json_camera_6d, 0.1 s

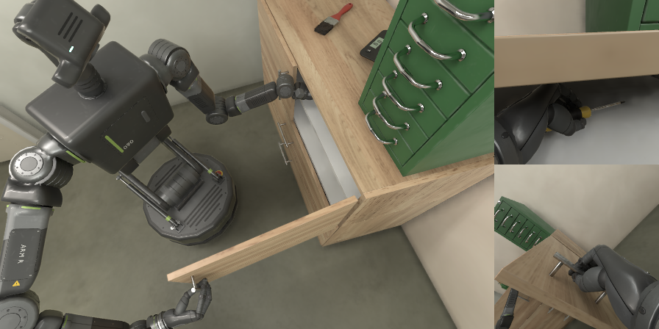R -131 349 726, 38 -82 43, 92 28 -28, 0, tips 15 49 121, 24 52 126, 4 48 124, -12 51 120, -29 57 110. L 346 -212 977, 59 71 37, -80 56 21, 25, tips 16 -26 125, 21 -63 125, 4 -68 125, -12 -63 122, -28 -65 110. Camera 830, -12 -45 -88
{"right": {"position": [-0.131, 0.349, 0.726], "rotation": [-0.103, -0.501, -0.859, 0.919, 0.283, -0.275], "gripper": 0.000, "thumb": [0.015, 0.049, 0.121], "index": [0.024, 0.052, 0.126], "middle": [0.004, 0.048, 0.124], "ring": [-0.012, 0.051, 0.120], "little": [-0.029, 0.057, 0.110]}, "left": {"position": [0.346, -0.212, 0.977], "rotation": [0.059, 0.426, -0.903, -0.803, 0.558, 0.211], "gripper": 0.025, "thumb": [0.016, -0.026, 0.125], "index": [0.021, -0.063, 0.125], "middle": [0.004, -0.068, 0.125], "ring": [-0.012, -0.063, 0.122], "little": [-0.028, -0.065, 0.110]}}

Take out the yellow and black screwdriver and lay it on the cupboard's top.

{"right": {"position": [-0.135, 0.354, 0.725], "rotation": [-0.096, -0.509, -0.856, 0.913, 0.297, -0.279], "gripper": 0.000, "thumb": [0.018, 0.067, 0.111], "index": [0.019, 0.034, 0.118], "middle": [0.005, 0.043, 0.121], "ring": [-0.012, 0.050, 0.120], "little": [-0.028, 0.052, 0.109]}, "left": {"position": [0.345, -0.210, 0.979], "rotation": [0.062, 0.426, -0.903, -0.805, 0.556, 0.207], "gripper": 0.016, "thumb": [0.016, -0.035, 0.123], "index": [0.021, -0.062, 0.125], "middle": [0.004, -0.065, 0.124], "ring": [-0.012, -0.060, 0.121], "little": [-0.028, -0.062, 0.110]}}
